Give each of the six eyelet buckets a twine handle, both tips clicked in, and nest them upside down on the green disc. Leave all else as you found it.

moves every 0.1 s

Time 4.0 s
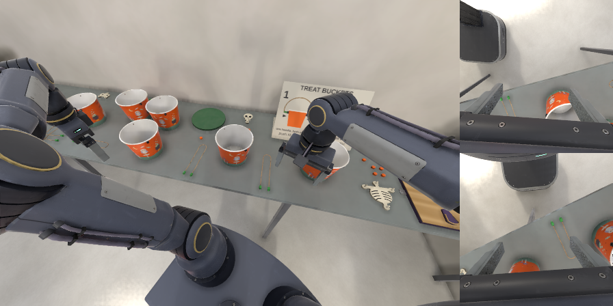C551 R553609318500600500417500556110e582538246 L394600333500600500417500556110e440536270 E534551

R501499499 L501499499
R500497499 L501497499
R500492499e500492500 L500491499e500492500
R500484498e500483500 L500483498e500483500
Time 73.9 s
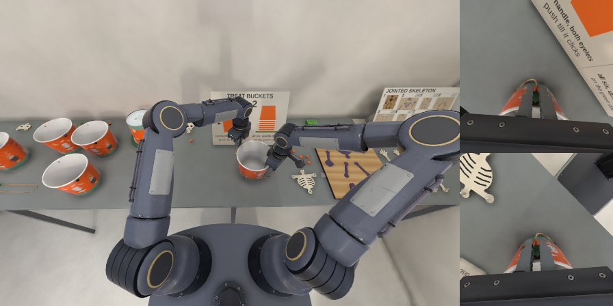C554 R550663342501600499431500427010e598560299 L512662378499600501569500573010e458575328 E500554

R497500501 L502501496
R496500502 L503500495
R495499503 L504499494
R494499504 L505499494
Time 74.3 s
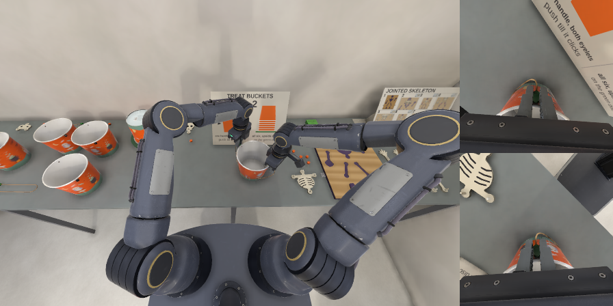C554 R550663342501600499431500427010e598560300 L512662378499600501569500573010e458575328 E500554

R493499504 L506499493
R493499504 L506499492
R493499505 L506500492
R493499505 L506500493
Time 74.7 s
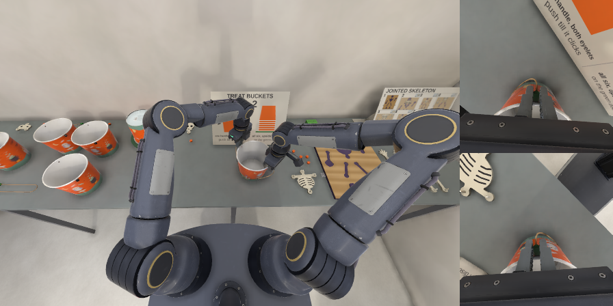C554 R549663343502600498431500427010e597560301 L513662377498600502568500573010e459575328 E500554

R493499505 L507499493
hold
hold
R496499502 L504499495
R498499500 L502499497
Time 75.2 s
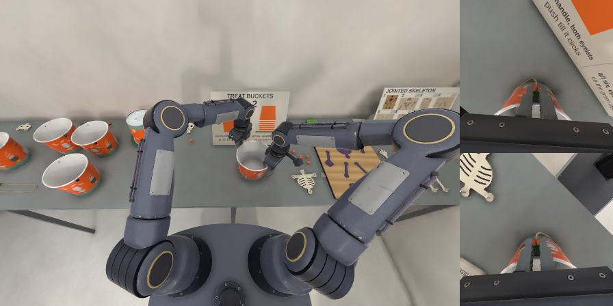C554 R549663343502600498431500427010e597560301 L513662377498600502568500573010e459575328 E500554

R500499498 L500500499
R501499497 L498500500
hold
hold
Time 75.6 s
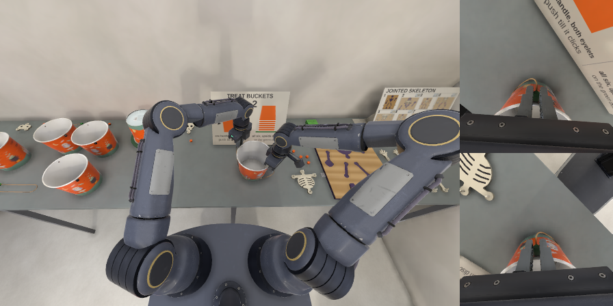C554 R549663342500600500431500427010e598560299 L513662377500600500569500572010e458575328 E500554

hold
R501500498500500500516 L497499501500500500520
hold
hold
R499499498
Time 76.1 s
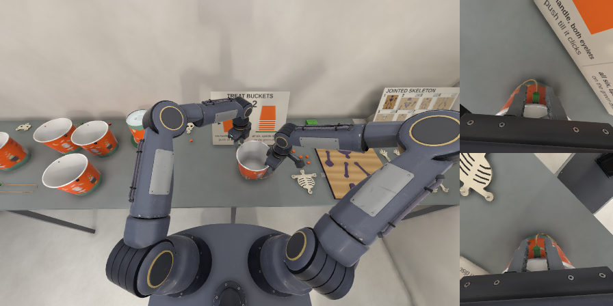C554 R550663342500600500431500427026e598560299 L513662378500600500569500572030e458575328 E500554

hold
R499499499
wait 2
R500496498e503502500 L500497499
R504480494 L499485500
R508464491500501500500 L498473499501500500510
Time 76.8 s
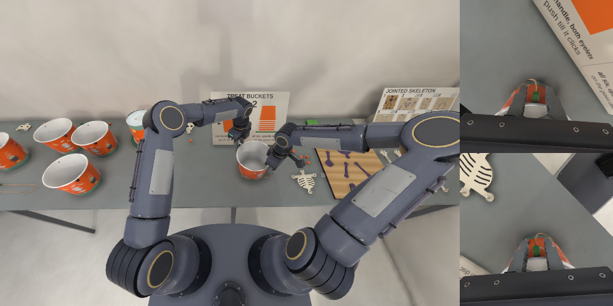C554 R550660341500600500431500427026e599559297 L513661378500600500569500572030e458575328 E500554

R507462493499505502500 L497469491502500499500
R502472497498510505500 L499475480503500497500
R498482502497515507500 L501486468505500495500
R496485503496517508500 L503496457506500494500
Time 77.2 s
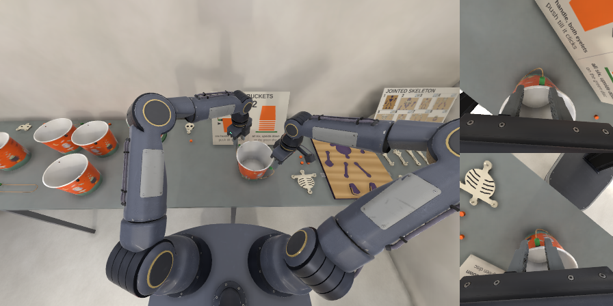C554 R552648340494600498423494437026e599552288 L513651371504600504569494572040e453565322 E500554

R495487504496518509500 L504502450507500493500e480473479
R495487504496518509500 L504503449507500493500
R494487505496517509500 L504503449507500493500
R495487505497516508500 L504502453506500494500
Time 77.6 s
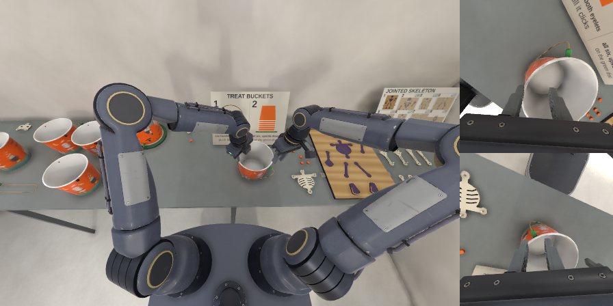C554 R550643342480598495411480459026e601552285 L515652351513598515568480571040e447553313 E500554

R497492503498510505500 L502501470503500496500
hold
hold
hold
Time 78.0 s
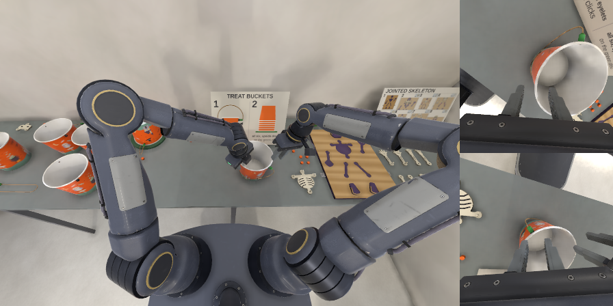C554 R549641343475597495409475467026e601552285 L515653344517597518567476571040e446550309 E500554

R497494501499507503500e503502498 L502512500
R495489504498514506500 L504525502
R495487506497518508500 L505531504
R494486507496518509500 L504528504501500500460
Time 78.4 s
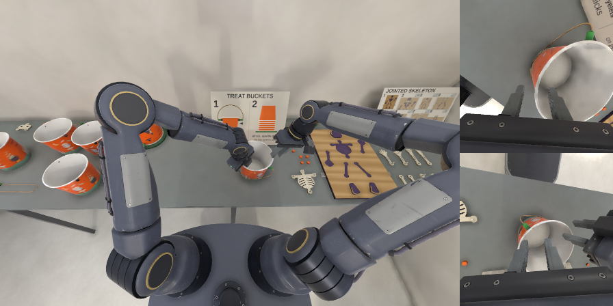C554 R548637345468595498407468482026e602552283 L517661345517597517567476571040e450553313 E500554

R494486506495517509500 L502517502
R494486505494516509500
R495487504492515509500
R495487504491514508500 L499499499
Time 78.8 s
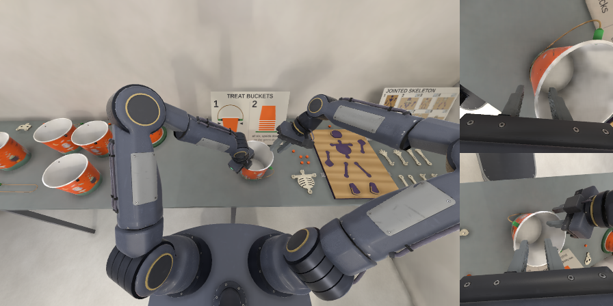C554 R546632348456590498410456507026e602552282 L517665346516597518567476570040e453555315 E500554

R496491503494509505500
hold
hold
R499500499500500500500
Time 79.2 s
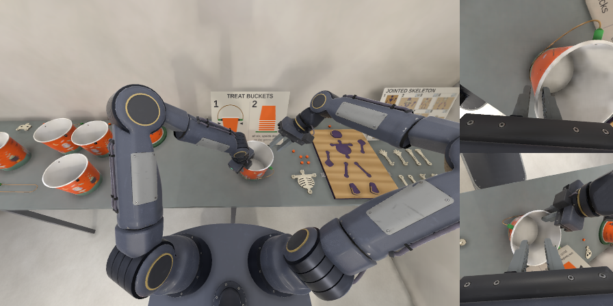C554 R545630349452588497413453517026e602552282 L517665346516597518567476570012e453555315 E500554

hold
R499499499
hold
hold
hold
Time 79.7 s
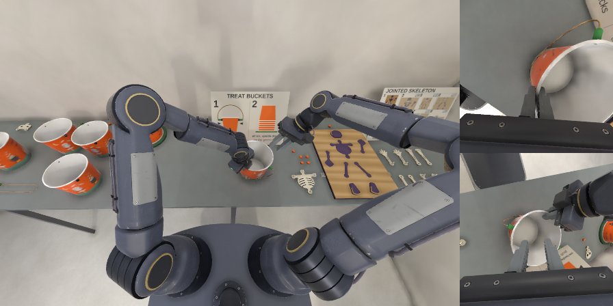C554 R545630349452588497413453517026e602552283 L517665346516597518567476570004e453555315 E500554

R497494501496506503500 L498479499500499499500
R496489504492512507500 L497459499499497498500
R495486505490514509500 L495454498499492495500
R495486505490514509500 L493464498498486493500
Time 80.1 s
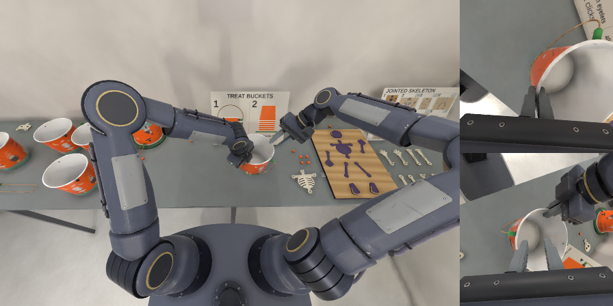C554 R544626351443582495422448535026e603553283 L516651345519596518560474576004e447550310 E500554

R494486506490515509500 L492469498498483491500
R494486506490515508500e504505502 L492471498498482491500
R494485506489515508500 L491470498498482491500
R495485506489514509500 L491471497498483491500
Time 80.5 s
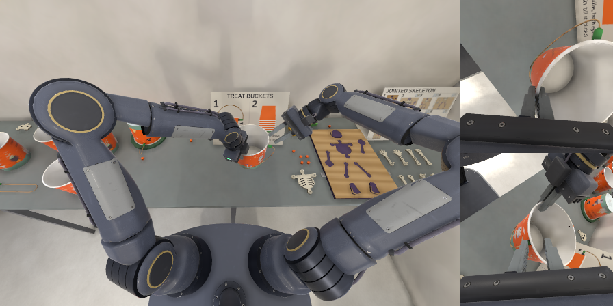C554 R542621353435576497436447555026e604554284 L514640345526594521538470587004e439544301 E500554

R495486506489514509500 L491476497497484489500
R495486505489513509500 L492483498496487487500
R495485505487512508500 L494489498496489484500
R495486505486510508500 L495493498496491483500
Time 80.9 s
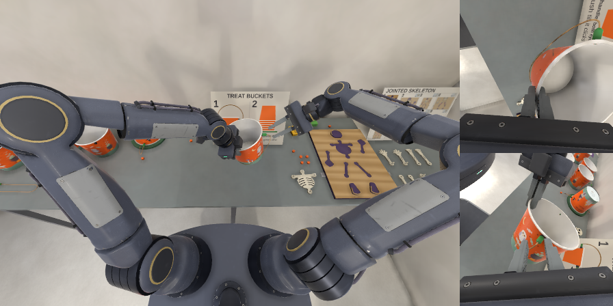C554 R541615356425566498455451575026e605555284 L511633344538590522515470594004e431541294 E500554

R495486505486510509500 L496495497496492482500
R495486505485510509500 L496495497495493482500
R495485505485509509500 L495495497495493482500
R495485505485509508500 L495495498496492482500
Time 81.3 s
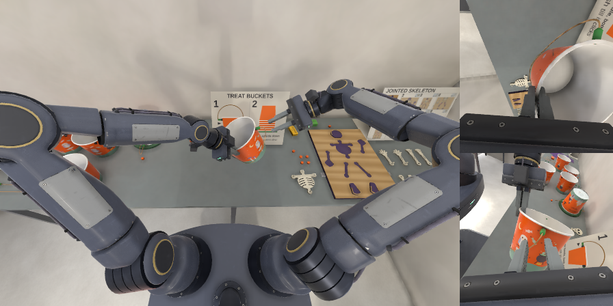C554 R539609359416554495473466590026e605557287 L509631344559578522495476597004e420544292 E500554

R495485505485509509500 L495495498496492482500
R496485505485509509500 L495495497496493482500
R496486506485509509500 L494495498496495481500
R495485506485509508500 L494494498498498480500
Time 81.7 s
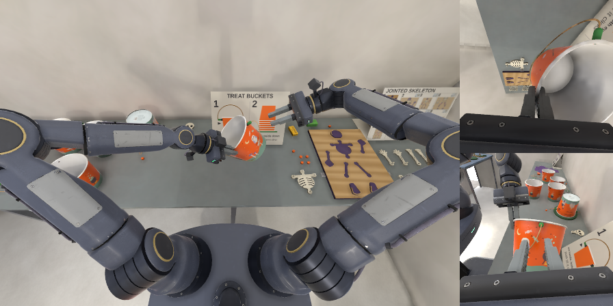C554 R537603362410543496489485598026e605558289 L507629343575561524481485597004e406553293 E500554

R495485506485510508500 L494494497499499480500
R493486505486509508500 L493493497500500480500
R478489501492506505500e499500503 L493493497500500480500
R461492497497502502500 L493493498501500479500
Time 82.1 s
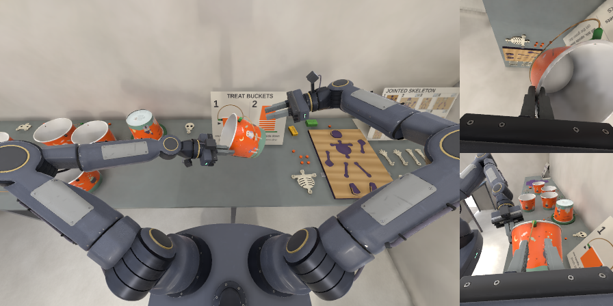C554 R531598363406535500500500600026e605558290 L504626342589538524477491597004e387577295 E500554

R451493494 L493493497501500480500
R449494494 L492493497500500480500
R450494494 L492492497500500480500
R455494495 L492493497500500481500
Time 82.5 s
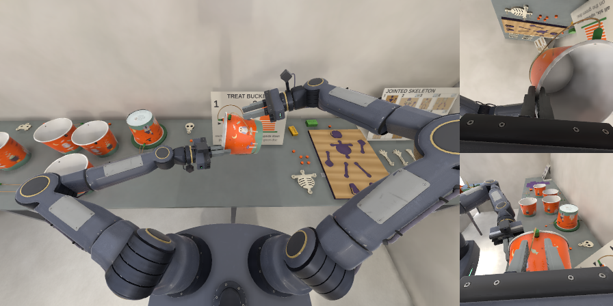C554 R511596361406535499499500600026e600556293 L501623342596511525475497597004e376608292 E500554

R472496496 L495496497500500488500
R489498498 L499498499501500495500
hold
hold
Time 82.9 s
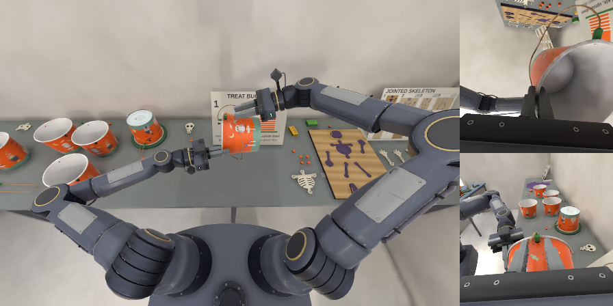C554 R505596361406535499499500600026e598555295 L500623341597503525475499597004e375620289 E500554

hold
hold
hold
L501500498
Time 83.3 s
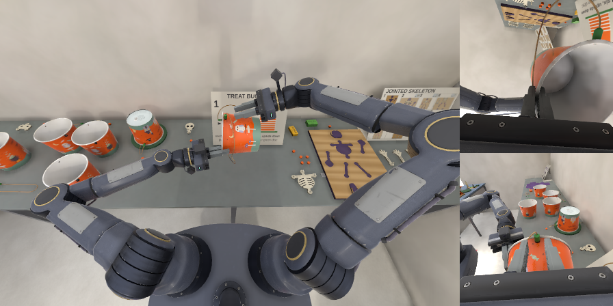C554 R506596361406534500500500600026e598555295 L500623342597503525475499597004e375620289 E500554

hold
hold
hold
hold
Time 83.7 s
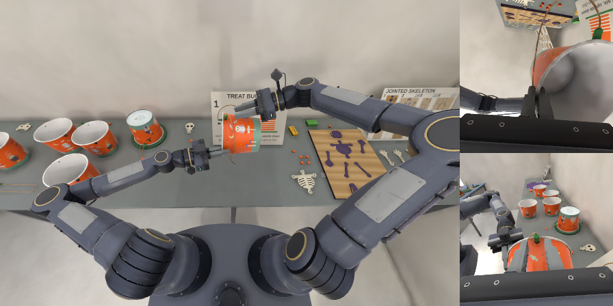C554 R506596361406534500500500600026e598555295 L501623341597503525475499597004e375620289 E500554

hold
B500502500
B500508500
B500517500
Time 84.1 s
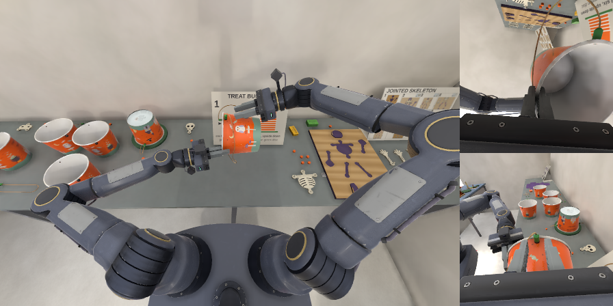C554 R505596361406534500500500600026e598555295 L500623341597504525475499597004e375620289 E500554

B500528500
B500537501
L498499499 B500546501
B500555501
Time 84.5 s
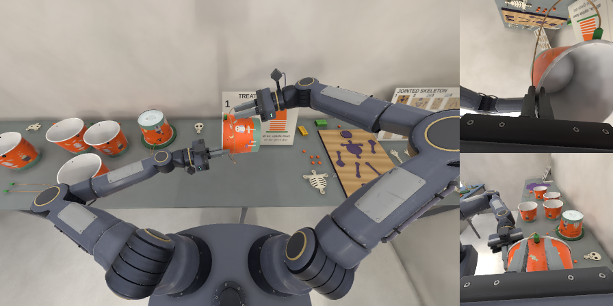C554 R505596361406534500500500600026e600555295 L500623341597504525475499597004e377620289 E500554

B500561501
B499566501
B499569501
B500572501
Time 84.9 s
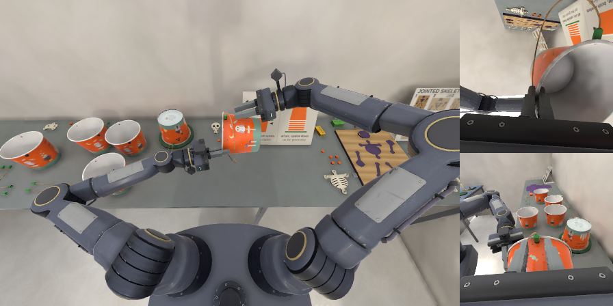C554 R506596361406534500500500600026e601555295 L501623341597503525475499597004e379620289 E500554

B500572502
B500572502
B499571502
B500567501
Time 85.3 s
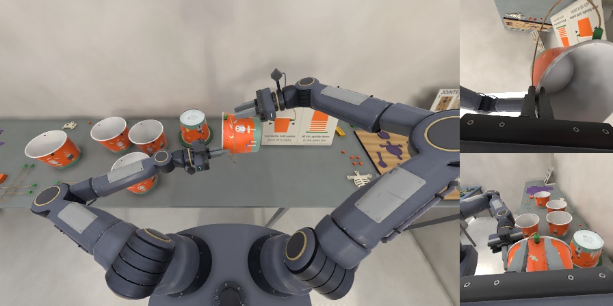C554 R506596361406535500500500600026e602555295 L501623341597503525475499597004e379620289 E500554

B500563501
B500555501
B500548501
B500539501
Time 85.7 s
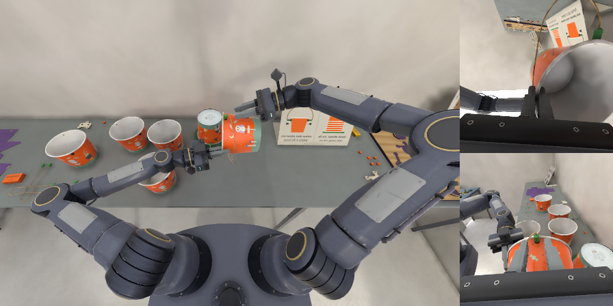C554 R506596361406535500500500600026e599555295 L501623341597503525475499597004e376620289 E500554

B500529500
B500520500
B500509500
hold
